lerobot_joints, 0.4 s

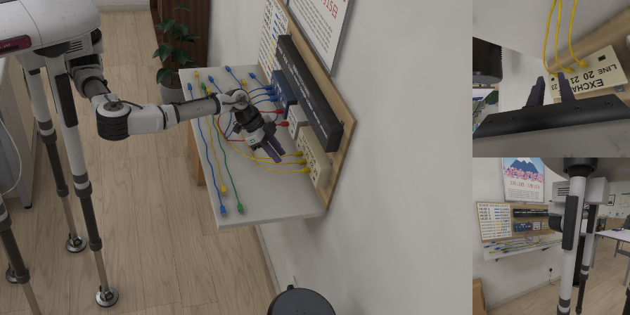R joints 105 98 -93 101 57 -61 65, 618 -555 945, 38 -60 -70, 85 53 1, 27. Torso joints 597. Base. Camera -211 -1331 1988, 47 55 -69, 81 -58 8
{"j1.pos": 105.5, "j2.pos": 97.8, "j3.pos": -92.8, "j4.pos": 100.7, "j5.pos": 57.2, "j6.pos": -61.0, "j7.pos": 65.1, "grip.pos": 24, "t1.pos": 597.2, "forward.pos": 0.0, "left.pos": 0.0, "turn_left.pos": 0.0}

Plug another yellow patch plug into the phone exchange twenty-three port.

{"j1.pos": 103.0, "j2.pos": 99.5, "j3.pos": -94.1, "j4.pos": 103.8, "j5.pos": 53.2, "j6.pos": -74.8, "j7.pos": 84.2, "grip.pos": 24, "t1.pos": 598.0, "forward.pos": 0.0, "left.pos": 0.0, "turn_left.pos": 0.0}
